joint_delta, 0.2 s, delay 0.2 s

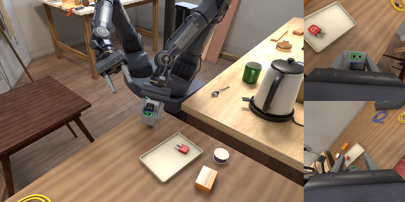R joints -38 38 3 85 46 27 137, 467 243 221, 21 86 -47, 76 -45 -48, 57. L joints 26 -5 21 132 -60 28 81, 396 312 82, 52 20 -83, 62 -76 20, 60. Torso joints 463. Camera 840 798 641, -55 -59 -60, -73 68 0

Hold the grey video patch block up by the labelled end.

R501510503492504499500500 L497498486450631531532490
